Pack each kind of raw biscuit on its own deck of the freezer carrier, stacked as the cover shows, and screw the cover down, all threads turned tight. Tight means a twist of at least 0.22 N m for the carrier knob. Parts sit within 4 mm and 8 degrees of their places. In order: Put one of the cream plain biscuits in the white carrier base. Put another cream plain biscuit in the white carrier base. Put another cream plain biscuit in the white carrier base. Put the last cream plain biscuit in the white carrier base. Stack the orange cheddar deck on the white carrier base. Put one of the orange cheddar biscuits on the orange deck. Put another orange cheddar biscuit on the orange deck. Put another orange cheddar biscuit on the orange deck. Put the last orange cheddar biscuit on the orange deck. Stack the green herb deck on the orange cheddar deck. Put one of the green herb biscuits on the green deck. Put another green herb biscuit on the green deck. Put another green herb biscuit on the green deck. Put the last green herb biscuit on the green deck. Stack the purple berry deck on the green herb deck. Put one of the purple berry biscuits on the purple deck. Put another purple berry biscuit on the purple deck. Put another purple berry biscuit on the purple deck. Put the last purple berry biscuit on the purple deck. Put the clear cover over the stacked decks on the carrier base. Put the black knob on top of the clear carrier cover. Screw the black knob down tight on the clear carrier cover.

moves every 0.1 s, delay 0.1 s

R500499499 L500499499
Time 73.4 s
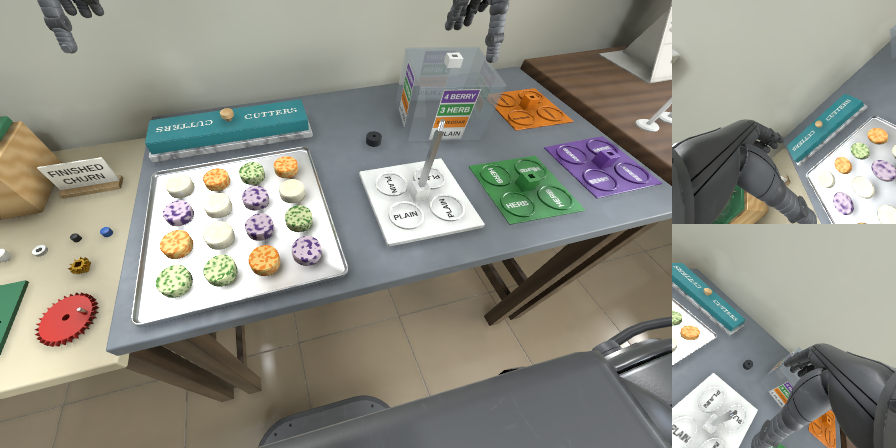C553 R542540357500600500475500597080t513490603i518589604m503590605r489590602l476588586e601501280 L430531342500600500525500403081t513510603i518411604m503410605r489410602l476412586e400497252

R500498499 L500498499
R500494499e499494501 L500494499e500495501
R500487498e499487501 L500488498e500488501
R499480498e500480501 L500480498e500481501
R499475498e499476501 L499474498e500476501
R500469499e498473501 L499469499e501474501
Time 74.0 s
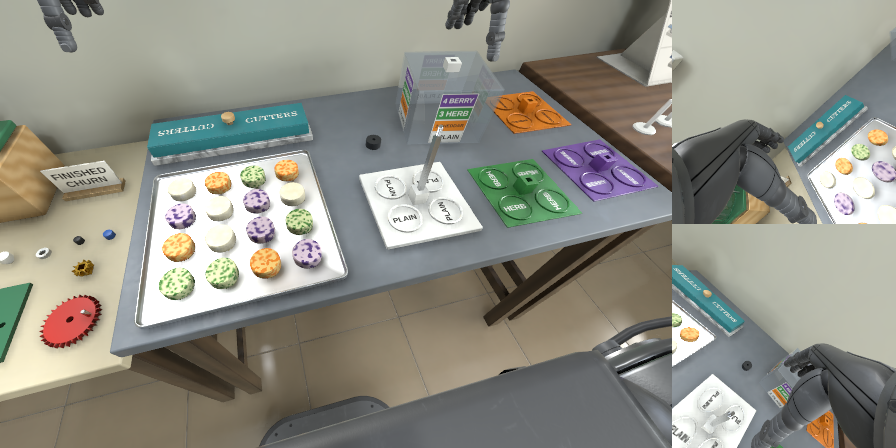C553 R542540357500600500475500597080t513490603i518589604m503590605r489590602l476588586e601500280 L430531341500600500525500403081t513510603i518411604m503410605r489410602l476412586e400495252

R500469499e498473501 L500469499e501474501
R500471499e499474501 L500471499e501474501
R500473499e499474501 L500474498e500475501
R500474499e499474501 L500474498e500475501
R500473498e499474501 L500474499e500475501
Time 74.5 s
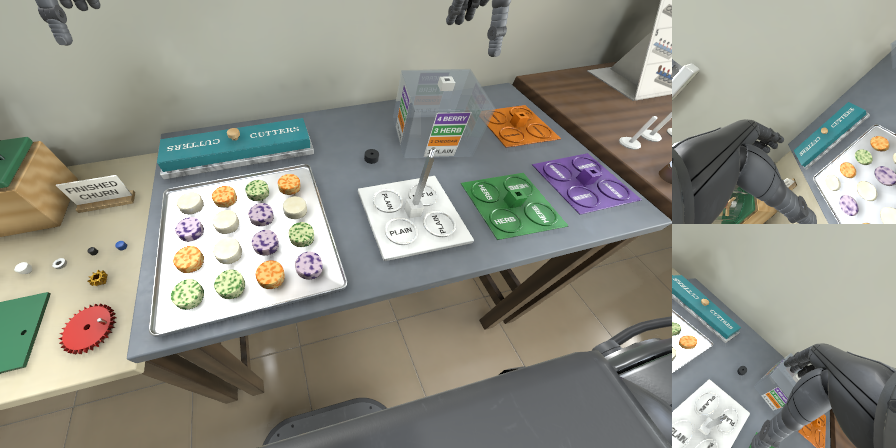C553 R542538357500600500475500597080t513490603i518589604m503590605r489590602l476588586e600499280 L430529341500600500525500403081t513510603i518411604m503410605r489410602l476412586e400495252

R500473498e499474501 L500473499e501474501
R500474498e499474501 L500475499e500475501
R500475499e499474501 L500475498e500475501
R500475499e499474501 L499475498e500475501
R499474499e499474501 L499474498e500475501
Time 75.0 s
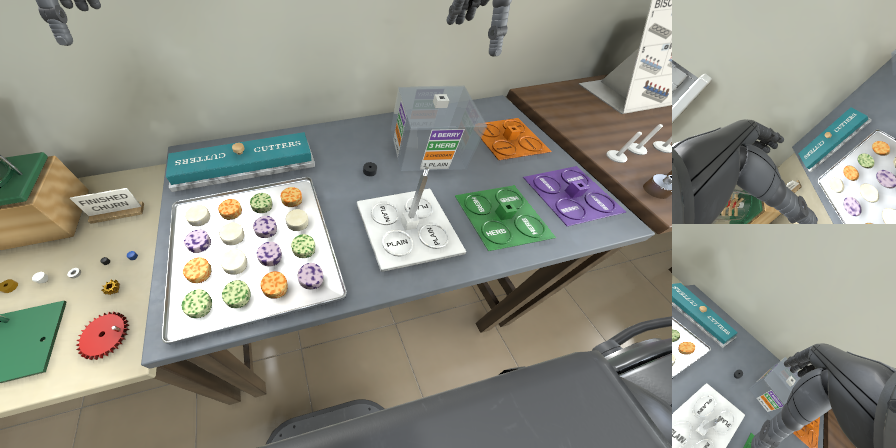C553 R542538357500600500475500597080t513490603i518589604m503590605r489590602l476588586e600499279 L430529342500600500525500403081t513510603i518411604m503410605r489410602l476412586e400495252

R499474498e499475501 L499474499e500475501
R500474498e499475501 L500474499e500475501
R500474498e500475501 L500474499e501475501
R500474499e499475501 L500475498e500475501
R500475499e499475501 L500475498e500475501
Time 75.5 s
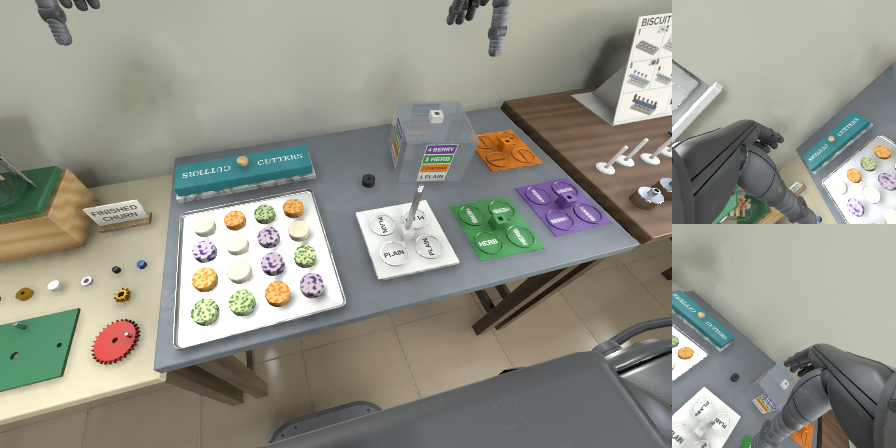C553 R542538357500600500475500597080t513490603i518589604m503590605r489590602l476588586e600499279 L430529342500600500525500403081t513510603i518411604m503410605r489410602l476412586e400495252

R500478499e500475502 L500478498e499476501
R500483498e501478502 L500482499e499478501
R500489498e500486502 Le499486501
L500495499
hold
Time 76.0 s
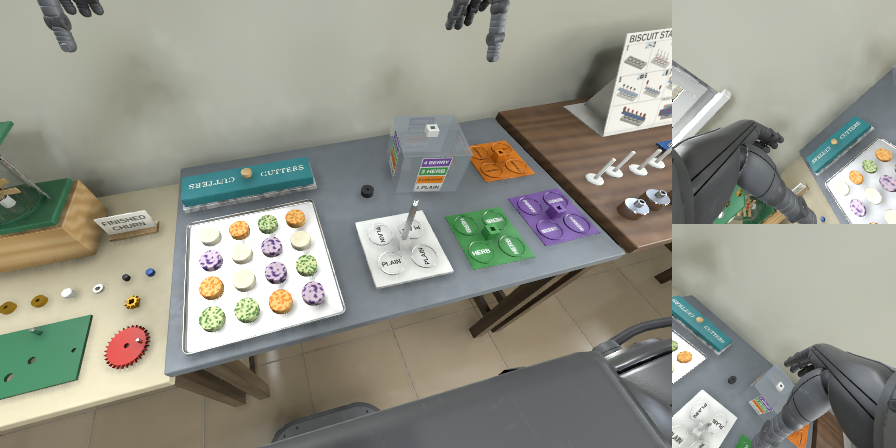C553 R542540357500600500475500597080t513490603i518589604m503590605r489590602l476588586e601501280 L430531342500600500525500403081t513510603i518411604m503410605r489410602l476412586e400497252

hold
hold
B501495502
B502487506
B503477510
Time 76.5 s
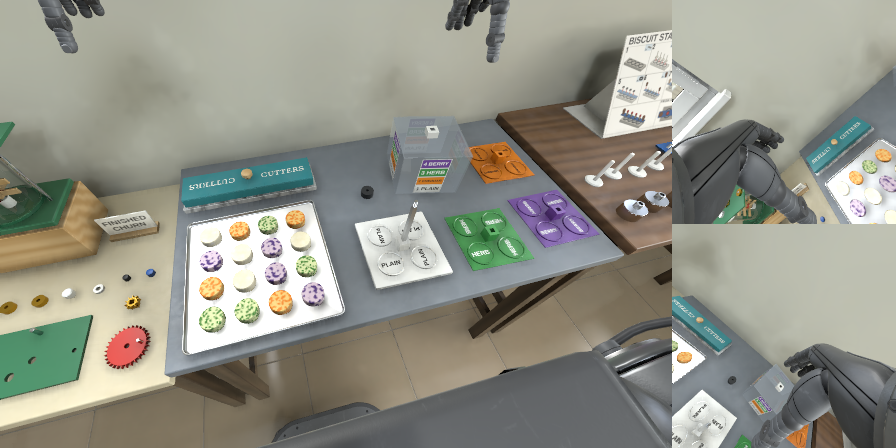C553 R543539357500600500475500597080t513490603i518589604m503590605r489590602l476588586e602501280 L430531342500600500525500403081t513510603i518411604m503410605r489410602l476412586e401497253

R505501501 B504469513
B506461516
B507455519
B508450522
B509445524
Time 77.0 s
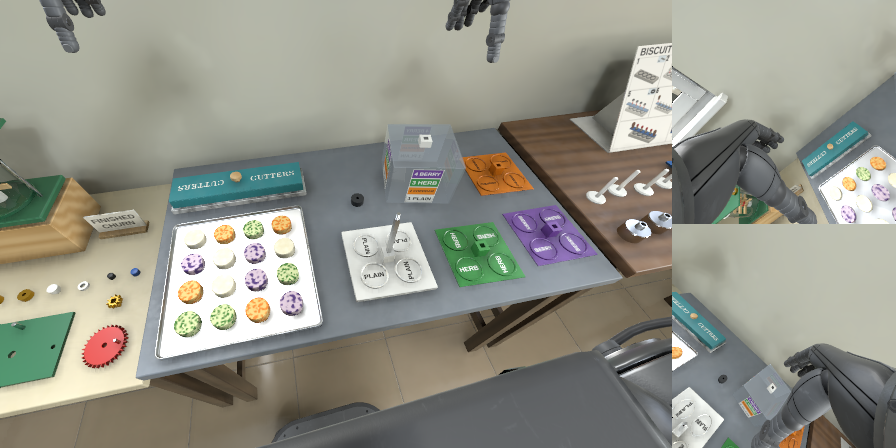C553 R542540357500600500475500597080t513490603i518589604m503590605r489590602l476588586e601501280 L430531342500600500525500403081t513510603i518411604m503410605r489410602l476412586e400497252

B509442525
B510440526
B510439526
B510439526
B509441526
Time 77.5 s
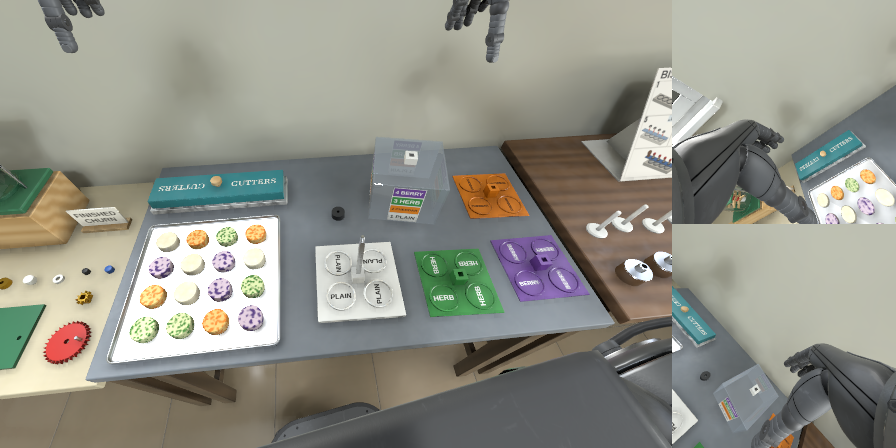C553 R542540357500600500475500597080t513490603i518589604m503590605r489590602l476588586e600501280 L430531342500600500525500403081t513510603i518411604m503410605r489410602l476412586e400497252

B509444524
B508449522
B507455520
B506461517
B504468514
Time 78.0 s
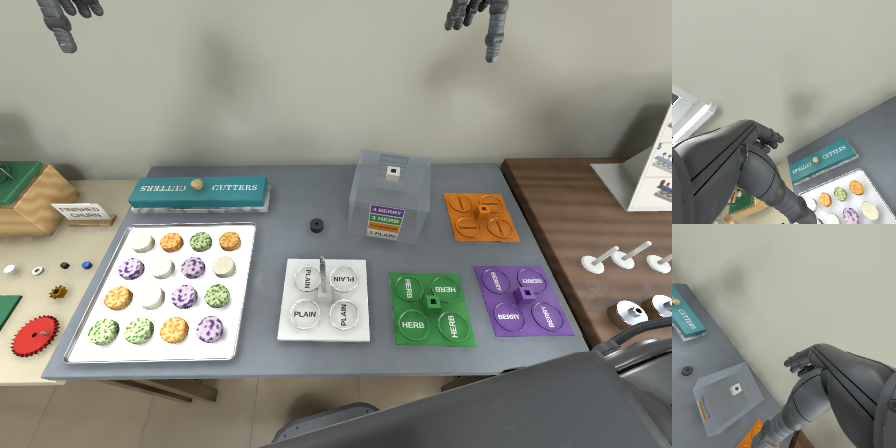C553 R542540357500600500475500597080t513490603i518589604m503590605r489590602l476588586e600501279 L430531341500600499525500403081t513510603i518411604m503410605r489410602l476412586e399497252

B503476510
B502485506
hold
hold
hold
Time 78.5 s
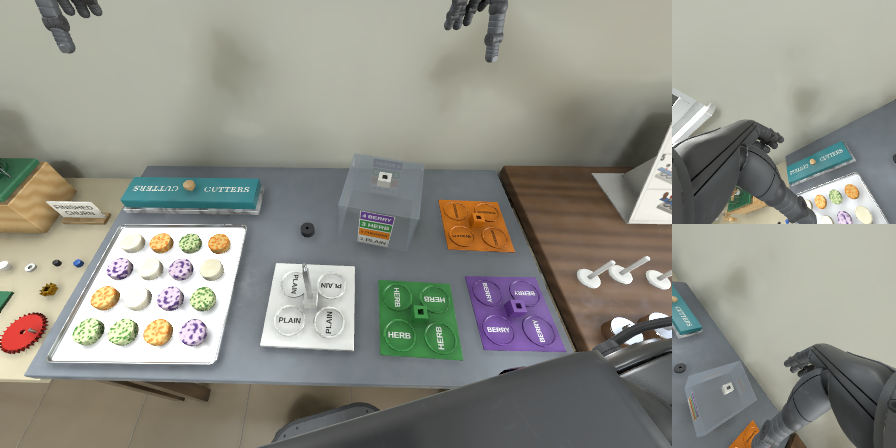C553 R542540357500600500475500597080t513490603i518589604m503590605r489590602l476588586e600501279 L430531341500600499525500403081t513510603i518411604m503410605r489410602l476412586e399497251

hold
L502499499
hold
hold
hold
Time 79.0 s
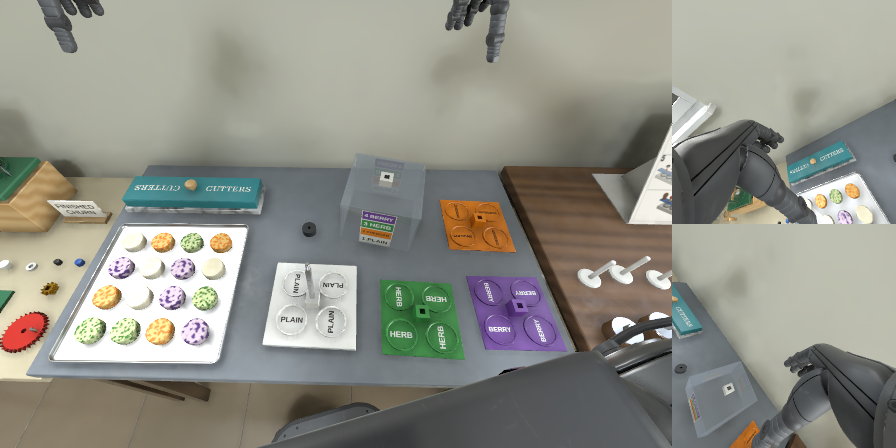C553 R542540357500600500475500597080t513490603i518589604m503590605r489590602l476588586e600501279 L430531341500600499525499403081t513510603i518411604m503410605r489410602l476412586e400497252

hold
hold
Lr500501500
Li501500500r500515501l500505502
Li502500500m501500500r500540492l503528506
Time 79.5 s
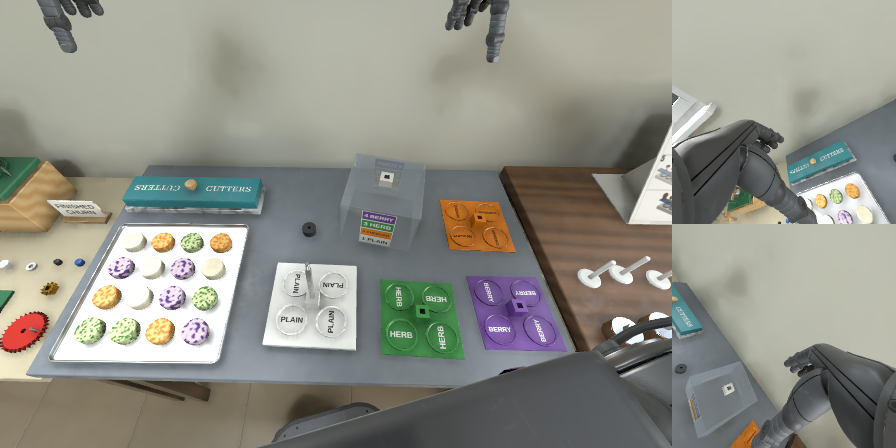C553 R542540357500600500475500597080t513490603i518589604m503590605r489590602l476588586e601501280 L430531341500600500525500403081t513510603i518411604m503410605r489413603l476413586e400497252

Lm502500500r502554468l506550491
Lr502540454l506549467
Lr502518462l502529460
Lr501502481l501507473
Ll501499489
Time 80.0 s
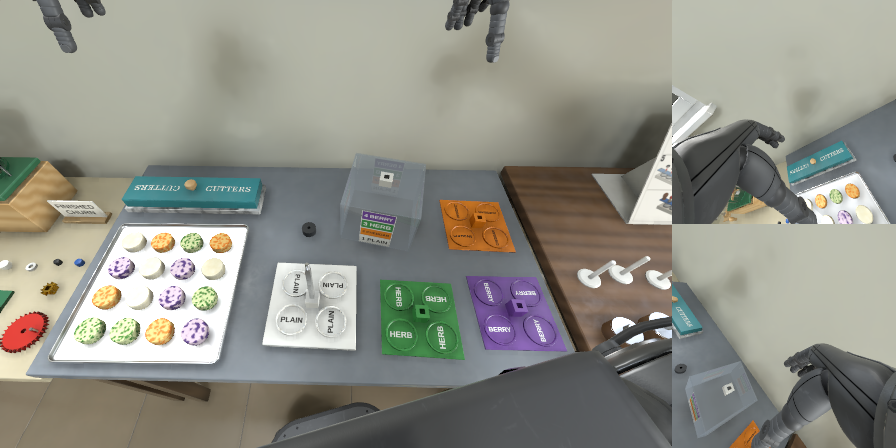C553 R542540357500600500475500597080t513490603i518589604m503590605r489590602l476588586e601501280 L430531341500600500525500403081t513511603i520411604m505410605r492466557l482468554e400497252

Lr500500498
Rr500499500
Ri501500500r500485501l500495502
Ri502500500m501500500r501459492l503472506
Rm502500500r502447467l506450491 Ll500499500
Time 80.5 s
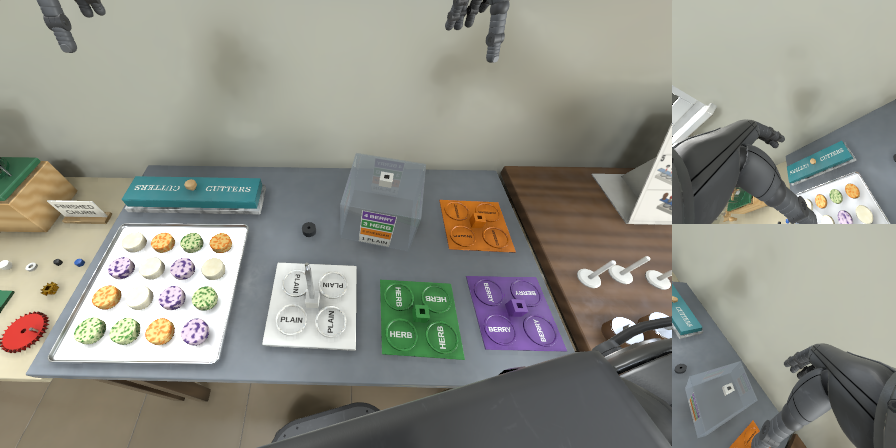C553 R542540357500600500475500597080t513490603i519589604m503590605r490573603l477580589e601501280 L430531341500600500525500403081t513511603i520411604m505410605r492467556l482468550e400497252

Rr502461457l506451467
Rr501483465l502471461
Rr501497484
Rr500499494
Rr500500495l501501496
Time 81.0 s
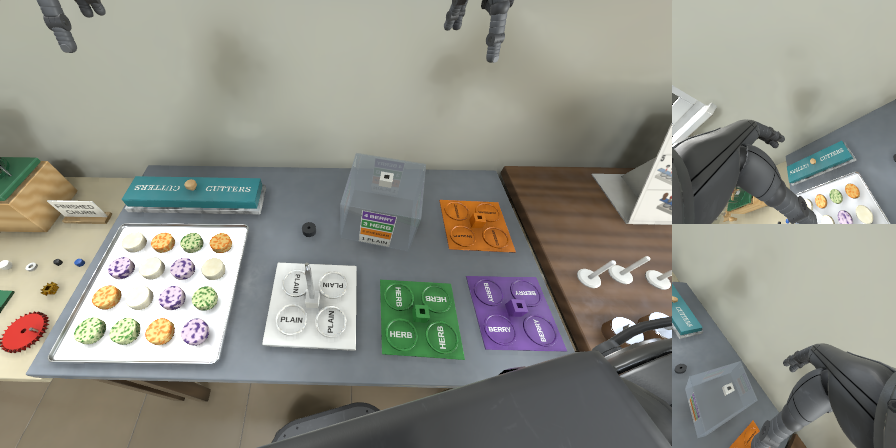C553 R542540357500600500475500597080t513489603i520589604m505590605r492533559l482532552e601501280 L430531341500600500525500403081t513511603i520411604m505410605r492466556l482467550e400497252

R503499499
R510499501501502501500r500500498
R522498504501505503500e508504493
R537499507502507505500e512507487
R551500509502510507500e517511482
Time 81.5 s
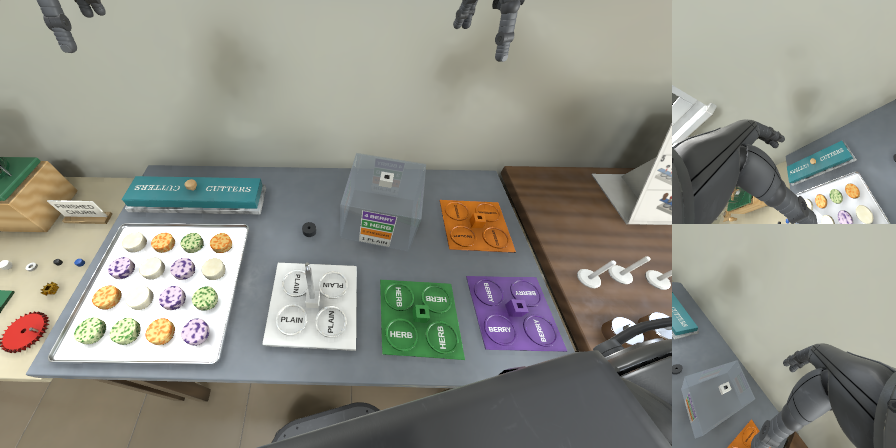C553 R549540359497600501480499598080t513489603i520589604m505590605r492533556l482533550e604503277 L430531341500600500525500403081t513511603i520411604m505410605r492466556l482467550e400497252

R563504510502512509500e522517479
R572510509502513511500e525522478
R578518507502514512500e527528477
R579529505502513513500e527535478
R575540504501512514500e525540482
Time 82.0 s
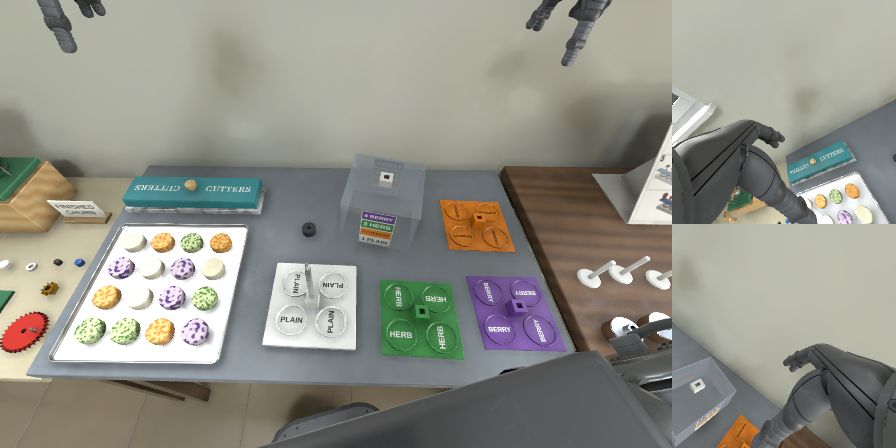C553 R579545363480598506499494600080t513489603i520589604m505590605r492533556l482533550e615514267 L430531342500600500525500403081t513511603i520411604m505410605r492466556l482467550e400497252

R567551504501511514500
R555561504500509514500
R541568505499507513500e515548501
R526572507498504511500e511548506
R511571509498501509500e507546512
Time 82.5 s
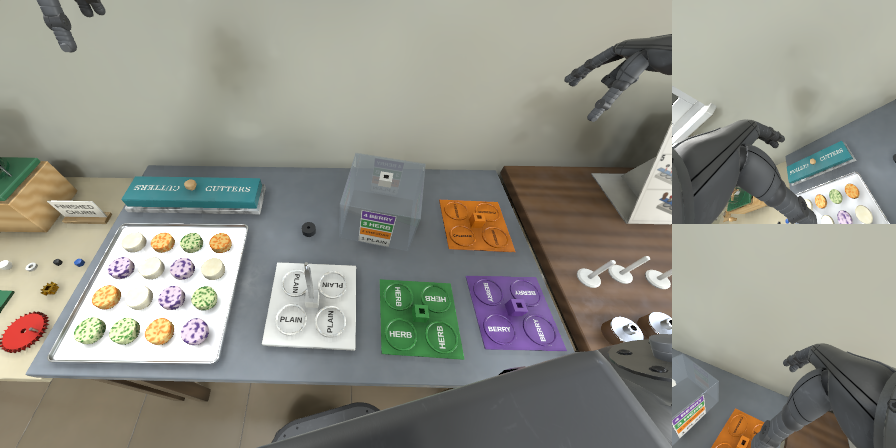C553 R601571367460591509512496599080t513489603i520589604m505590605r492533556l482533550e623534265 L430531342500600499525499403081t513511603i520411604m505410605r492466556l482467550e400497252

R499567510498499507500e503540518
R491560511498497505500e500534519
R486552510498496503500e498528521
R484543509499496501500e496522521
R485534508499496500500
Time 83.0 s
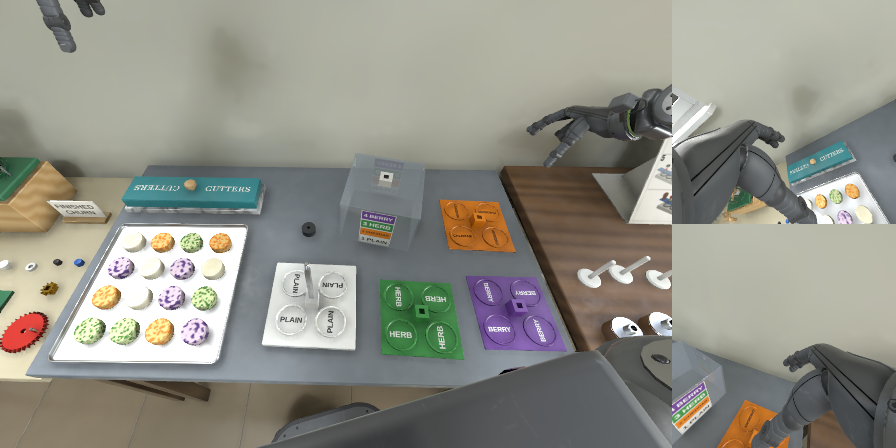C553 R598597371452588504508500600080t513489603i520589604m505590605r492533556l482533550e623548272 L430531341500600499525500403081t513511603i520411604m505410605r492466556l482467550e400497252

R487525506500497499500
R490516504500498499500
R494508502
hold
R499500499
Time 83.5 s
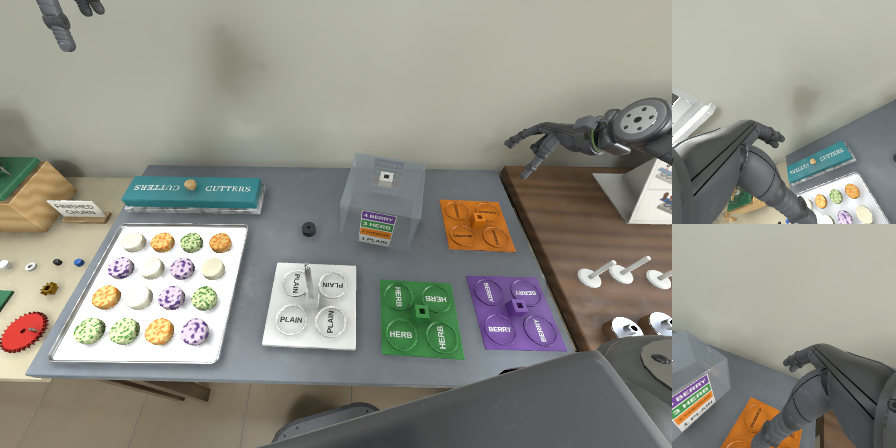C553 R595605374453588502505500600080t513489603i520589604m505590605r492533556l482533550e622552276 L430531341500600500525500403081t513511603i520411604m505410605r492466556l482467550e400497252

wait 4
R499498497
hold
hold
R499498498
hold
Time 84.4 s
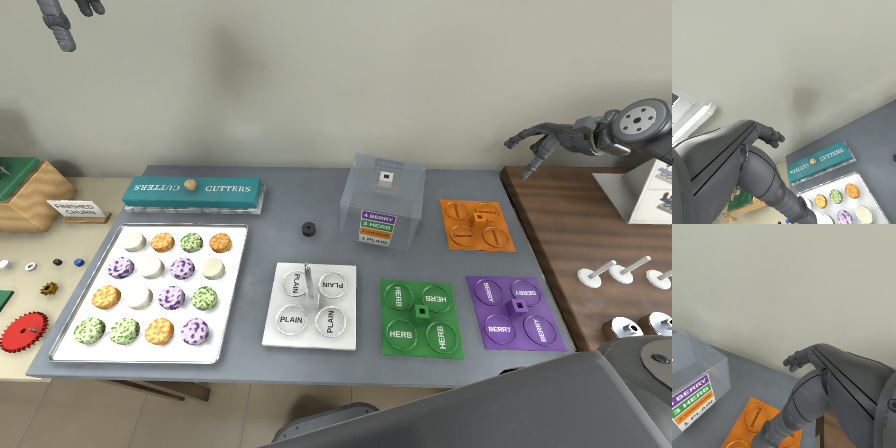C553 R595604373453588502505500600080t513489603i520589604m505590605r492533556l482533550e622552276 L430531341500600500525500403081t513511603i520411604m505410605r492466556l482467550e400497252

hold
L492513500t500495501i500506501m500505500
L484528502500499500500
L474546504500498500500t500496501m500505500e479523504
R498499499 L467557505500497500500t500494501i500502500m500502500e474531505
L463564506500496500500t500483502i500507501m500507500r500499498l500500498e471540507
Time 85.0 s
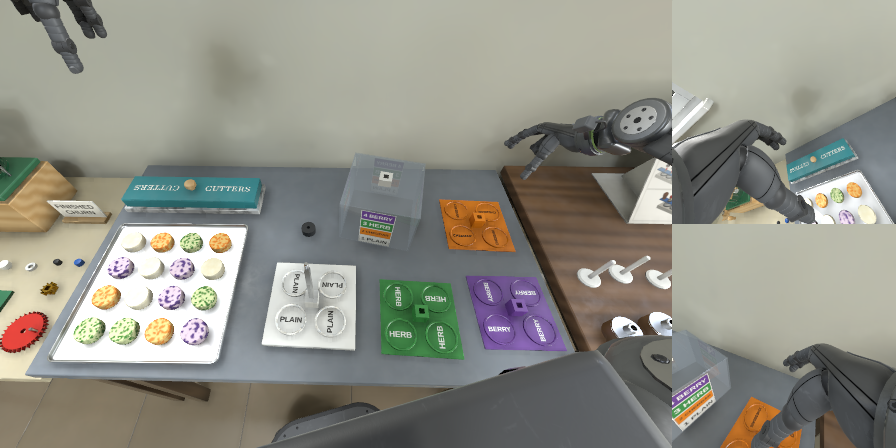C553 R595604373453588502505500600080t513489603i520589604m505590605r492533556l482533550e622551276 L424541343500600499526499404077t513506604i520417605m505416605r492466556l482467550e393503253

L463566506500496500500t500496501i500502500m500502500r500499500l500500499e473541506
L463567506500495500500t500503499i500499500e475543506
L463567505501495500500m500498500r500500501l500500501
L463567505501495500500e482542505
L463566506501495500500e486539505
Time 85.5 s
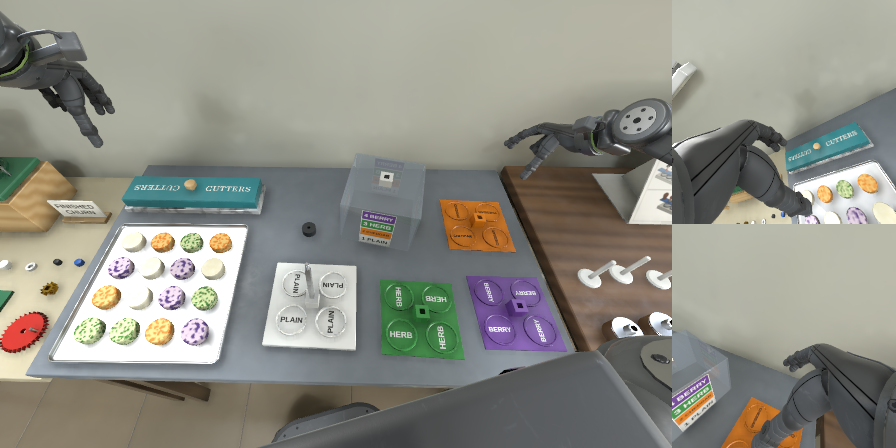C553 R595604373453588502505500600080t513489603i520589604m505590605r492533556l482533550e622552276 L408571346500600499533499406073t513503605i520418606m505418605r492466555l482467550e383521255

L463566506500495500500
L463566506500495500500e491540507
L463567506501495500500e494539509
L462567506501495500500e497536510
L462566506501495500500e501531512
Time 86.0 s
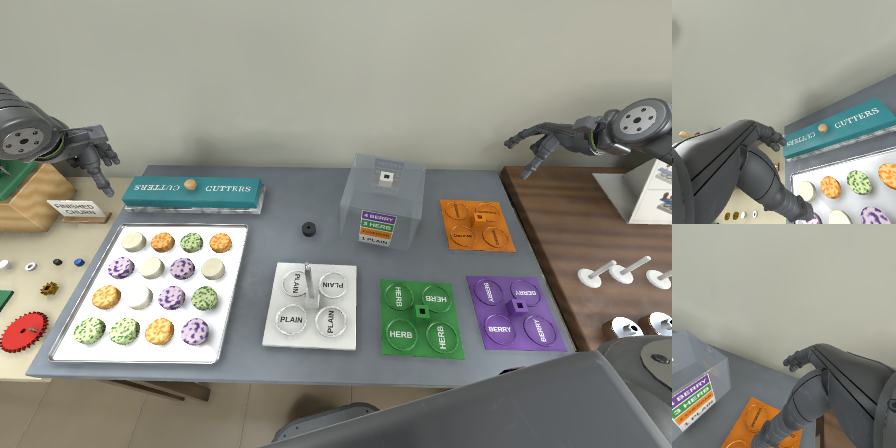C553 R595604373453588502505500600080t513489603i520589604m505590605r492533556l482533550e622551276 L392600349501600499540499408074t513504604i520418605m505418605r492466555l482467550e379538258

L462566507501495501500e505530516
L463566507501495501500
L464566508501496501500
L465566507501496500500e513545520
L467565506501496500500
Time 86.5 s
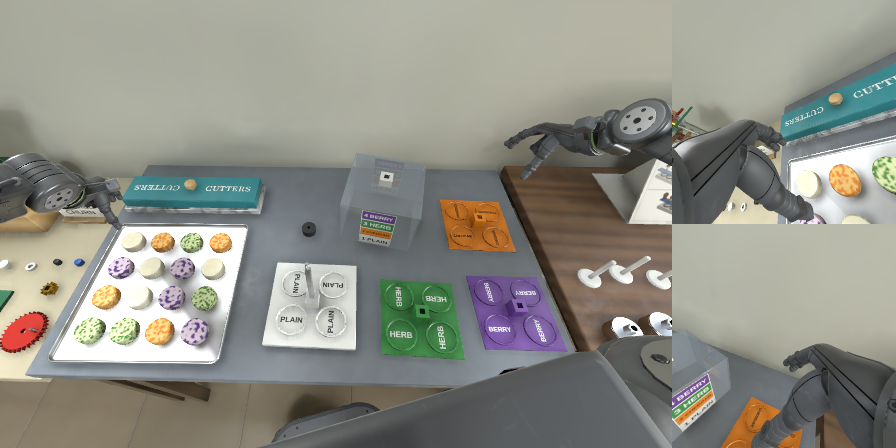C553 R595604373453588502505500600080t513489603i520589604m505590605r492533556l482533550e622551276 L376630353500600499546499411074t513504604i520418605m505418605r492466555l482467550e382553265

L475557504
L484546503501498501500
L492528502
L498513501
hold
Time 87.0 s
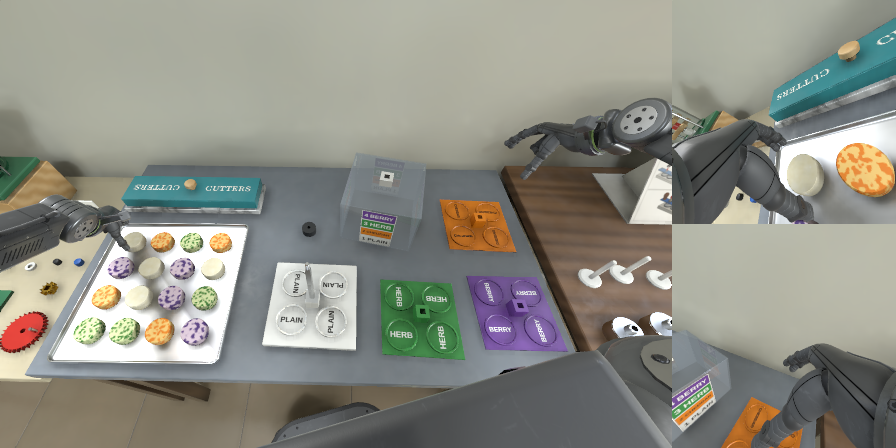C553 R595604373453588502505500600080t513489603i520589604m505590605r492533556l482533550e622551275 L368651354500600499549499413074t513504604i520418605m505418605r492466555l482467550e388567271

hold
hold
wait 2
L500498498
hold
hold
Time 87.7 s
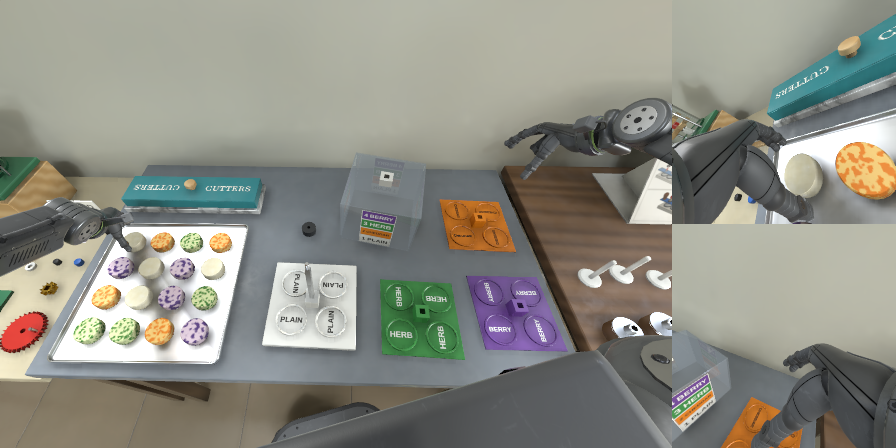C553 R595604373453588502505500600080t513489603i520589604m505590605r492533556l482533550e622551275 L368651354500600500549500413074t513504604i520418605m505418605r492466555l482467550e388567271

hold
L500507499t500496500i500502500m500503500
L500514500t500494500i500504500m500505500
L500520499t500494500i500504500m500505500
L500519499t500494500i500504500m500505500
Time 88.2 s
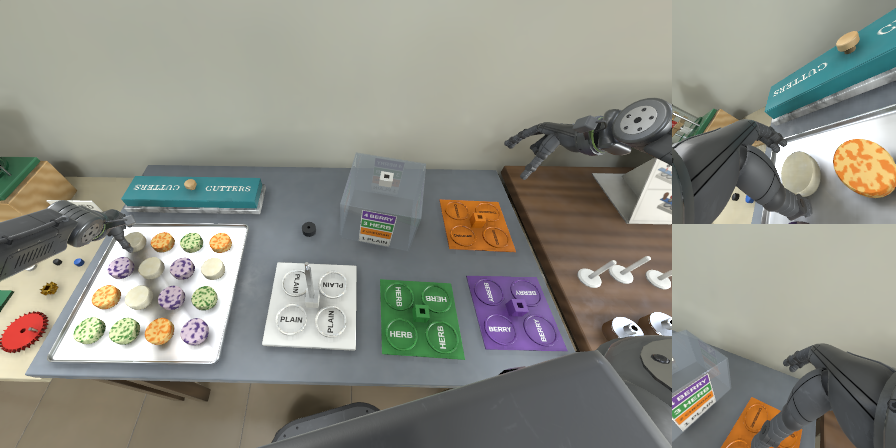C553 R595604373453588502505500600080t513489603i520589604m505590605r492533556l482533550e622551276 L368655355500600500549500413065t513499604i520421606m505422605r492466555l482467550e390570272

L500513499t500494500i500504500m500505500
L500506499t500494500i500504500m500505500
Lt500494500i500504500m500505500
Lt500495500i500504500m500505500
Lt500495500i500504500m500505500
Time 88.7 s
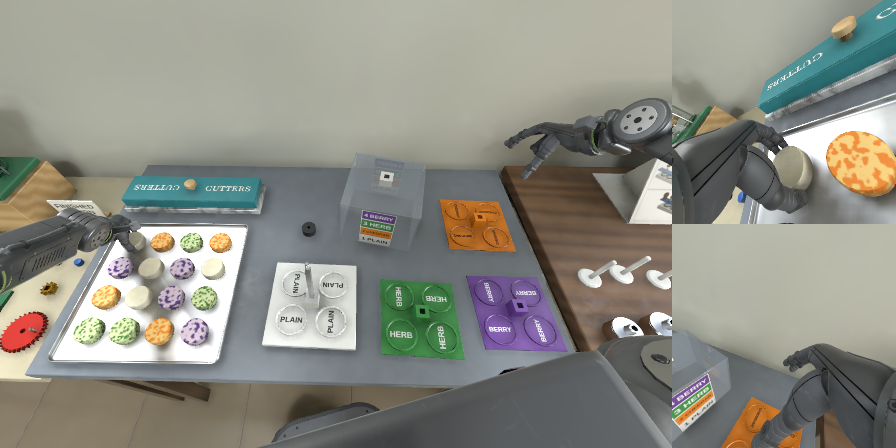C553 R595604373453588502505500600080t513489603i520589604m505590605r492533556l482533550e622551275 L368658355500600500549500413051t513491604i519427605m505429605r492466555l482467550e392573273

Lt499500500i500504500m500501500
Lt500501500i500504500
Lt500499500i500499500m500501500
Lt501494500i500501500m500503500r500500499l501500499
L500497498r500500498l501500498
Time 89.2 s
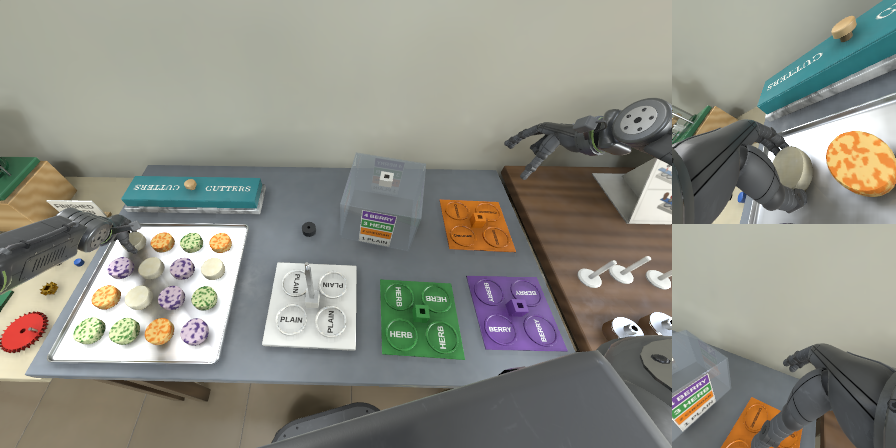C553 R595604373453588502505500600080t513489603i520589604m505590605r492533556l482533550e622551275 L368658355500600500549500413049t513491604i520429606m505430605r492466555l482467550e392573273

L501483498
L506468497i500502500m500503499r500500498l500500498
L523459492500504500500t500496500r500500498l500500498e478464485
L543460486500509500500r500500498e477464480
L561472481500513499500e482473482
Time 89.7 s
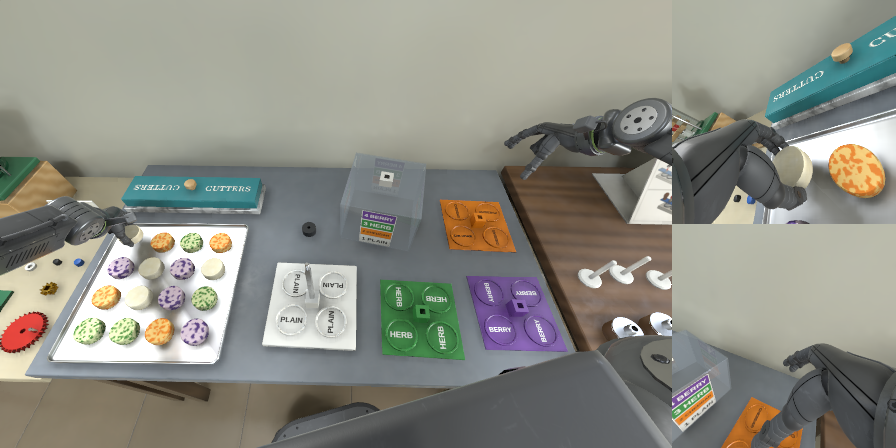C553 R595604373453588502505500600080t513489603i520589604m505590605r492533556l482533550e622551275 L374647353500600500545500411047t513490605i520430606m505431605r492466552l482467547e386562268

L572485479500515499500e488486485
L576494478500517499500e494494492
L577498478500519499500e498500497
L577499478500520499500e502502503
L578500477499520499500e505504507
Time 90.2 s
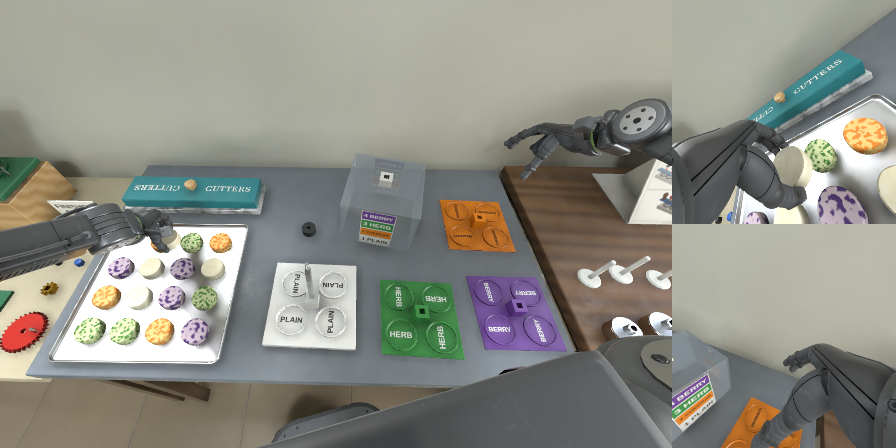C553 R595605373453588502505500600080t513489603i520589604m505590605r492533556l482533550e622552276 L406643345500600501521501402047t513489605i520430606m505431605r492466552l482467547e382559264

L578499477499521499500e508502512
L578499478500521500500e511503516
L577499478500521500500
L577499478500520499500
L576499478499519499500
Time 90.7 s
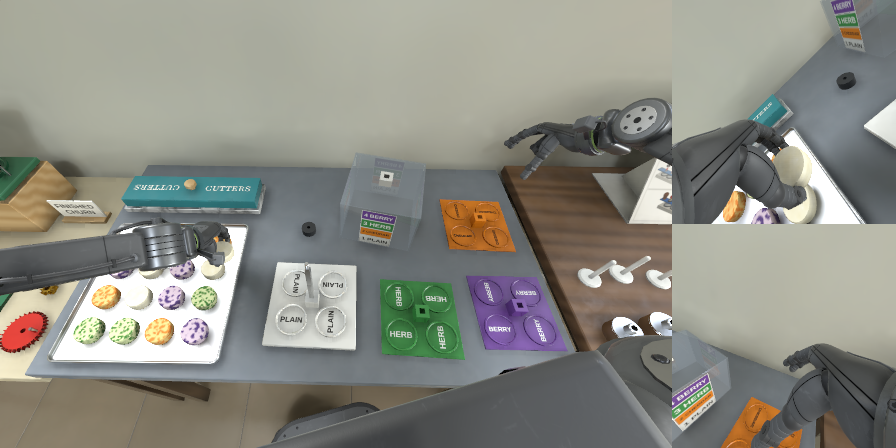C553 R595604373453588502505500600080t513489603i520589604m505590605r492533556l482533550e622551276 L440642336499600501491501400046t513489605i520430606m505431605r492466552l482467547e387561270

L576499478499518499500e527509528
L575502478500517499500t499496500i500502500m500503500r500499499e532510530
L571507479500515499500e535514529
L553518483500511500500e531521521
L534524489e523523512
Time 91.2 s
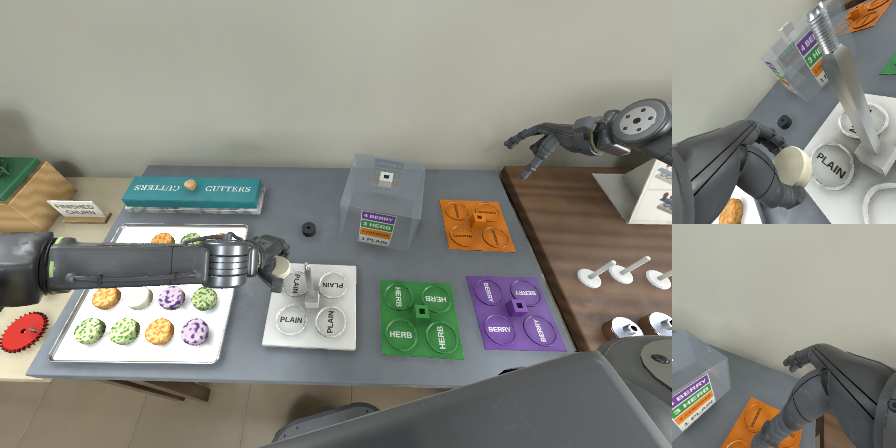C553 R594604373453588502505500600080t513489603i520589604m505590605r492533556l482533550e622551276 L471645328500600500467500405046t512489605i520430606m505431605r492465551l482467547e399567282

L515520494500503499500e513516505
L505511496
hold
hold
hold
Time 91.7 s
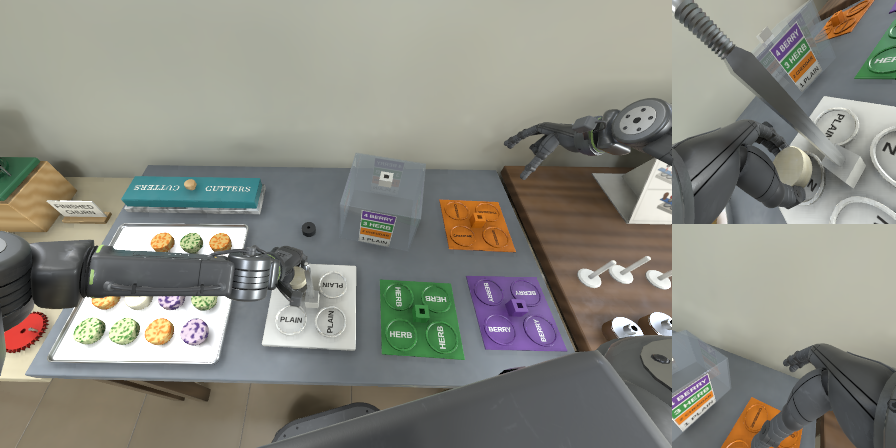C553 R595604373453588502505500600080t513489603i520589604m505590605r492533556l482533550e622551276 L476651326500600500465500406045t512489605i520431606m505432605r492465551l482467547e403571283

L499506500t501495500i500502500
L498512499
L498514499
L498512499
hold
hold
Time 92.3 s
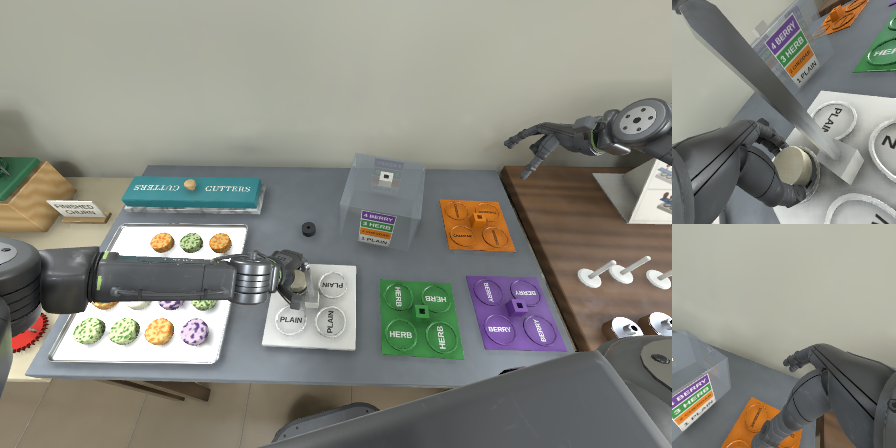C553 R594604373453588502505500600080t513489603i520589604m505590605r492533556l482533550e622551276 L475655326501600500465500406044t513488605i520431606m505432605r492465551l482467547e404575283

hold
hold
Le499508496
L500500499e495522486
Le493535476
Le495543469
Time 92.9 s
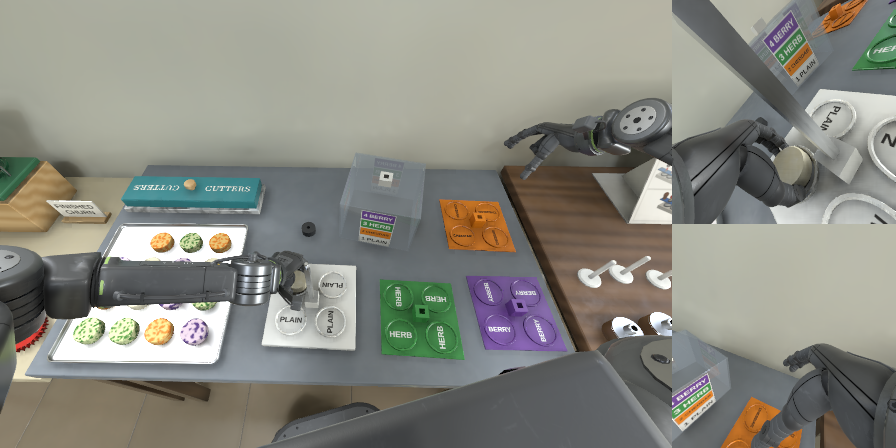C553 R594604373453588502505500600080t513489603i520589604m505590605r492533556l482533550e622551275 L475656326500600500465500406044t513488605i520431606m505432605r492465551l482467547e402581279

Le498544467
L498499499501500500500e503544466
Le507544465
Le513543465
Lt500497500e515538469
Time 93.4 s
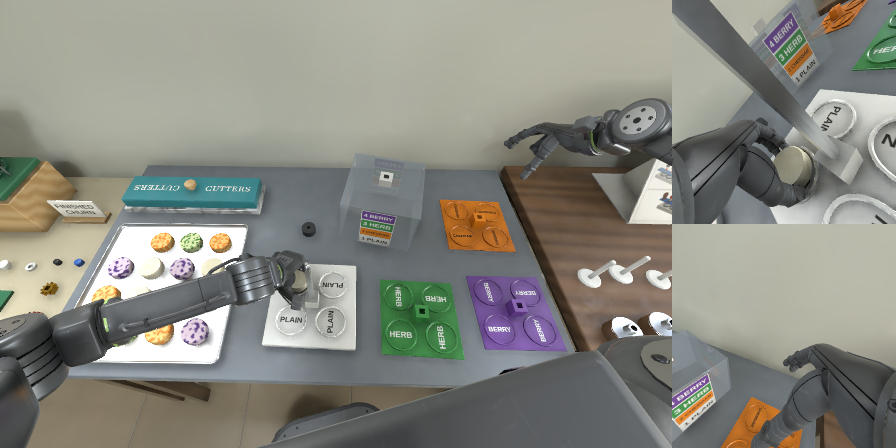C553 R595604373453588502505500600080t513489603i520589604m505590605r492533556l482533550e622552276 L475656327501600500465500406044t513488605i520431606m505432605r492465551l482467547e404600264

Lt500499500i500501500m500501500
L498499499t500501500i500499500m500499500
L499498499t500502500i500498500m500498500
L499497499t500502500i500497500m500497500
L500493499t500503500i500497500m500497500
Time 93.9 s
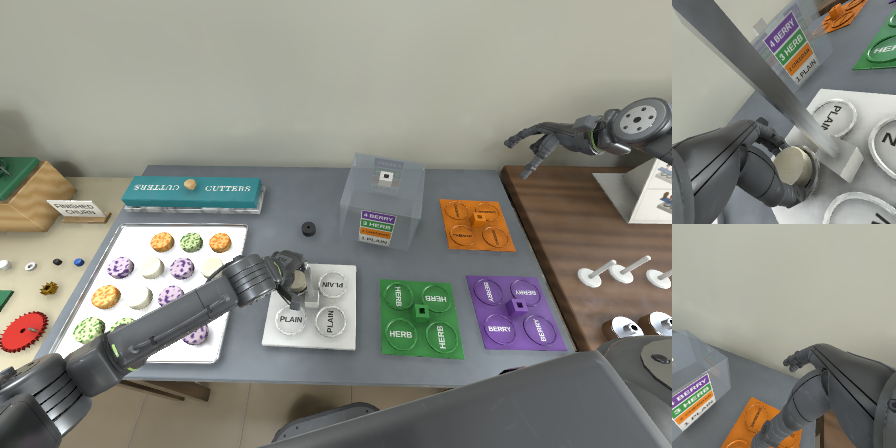C553 R594604373453588502505500600080t513489603i520589604m505590605r492533556l482533550e622551276 L475655327501600500465500406047t513489605i520430606m505430605r492465551l482467547e406605259

L499486499t500508500i500493500m500493500r500500501l500500501
L498475499t500513500i500489500m500489500r500500502
L490467500500503501500m500490500
L472467504500510501500t500508499r500500502l500500501
L453474508500517500500l500500501
